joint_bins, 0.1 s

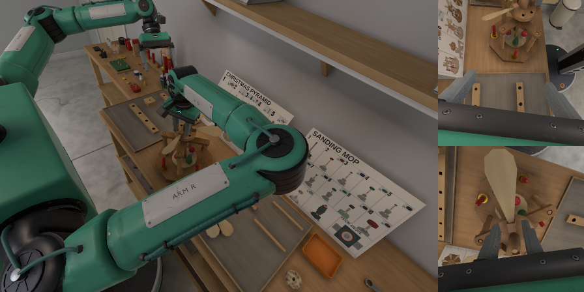R joints 114 19 -102 107 -69 78 57, 487 6 240, -1 3 -100, -44 90 3, 34. L joints 104 60 -89 91 132 -87 -64, 580 285 328, -11 -61 -79, -99 17 1, 110. Torso joints 616. Base. Camera 181 -432 773, 52 42 -74, 74 -65 14

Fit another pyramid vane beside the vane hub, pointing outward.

130 136 131 134 129 132 116 83 128 128 128 128 128 128 128 255 128 128 128 128
